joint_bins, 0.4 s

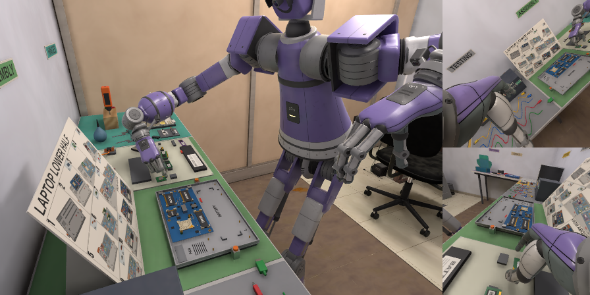R joints 51 53 -40 77 101 -80 -56, 404 -273 35, -38 11 -92, 37 93 -4, 29, tips 15 16 124, 15 77 125, 6 44 74, -10 40 66. L joints 86 116 -58 127 112 -55 -14, 324 381 317, 0 0 -100, -90 44 0, 96, tips 15 12 123, 21 -106 124, 4 -106 125, -13 -107 122. Torso joints 476. Base. Camera 747 538 528, -54 -72 -43, -80 60 -1

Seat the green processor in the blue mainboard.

125 136 126 144 125 144 117 78 128 128 128 128 128 128 128 128 128 128 128 128 128 128 129 128 129 128 128 255 128 128 128 128 128 128 128 128 128 128 128 128 127 128 128 128
